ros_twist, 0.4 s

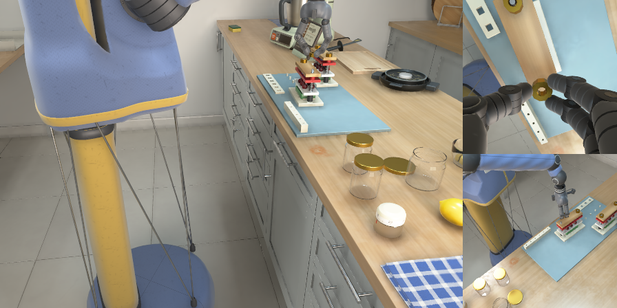R 692 -61 1142, 1 0 -100, 72 -70 1, 16, tips 0 -20 176, 15 18 178, -15 18 178. Base. Camera -206 -1273 1518, 37 79 -48, 91 -42 0

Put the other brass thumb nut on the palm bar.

twist: {linear: {x: -0.009, y: -0.032, z: -0.084}, angular: {x: -0.01, y: 0.01, z: 0.28}}
gripper: {position: 0.001}
thumb: {thumb_x: 0.000, thumb_y: 0.000, thumb_z: 0.000}
index: {index_x: 0.000, index_y: 0.000, index_z: 0.000}
middle: {middle_x: 0.000, middle_y: 0.000, middle_z: 0.000}
cmd_vel: {linear: {x: 0.000, y: 0.000}, angular: {z: 0.000}}
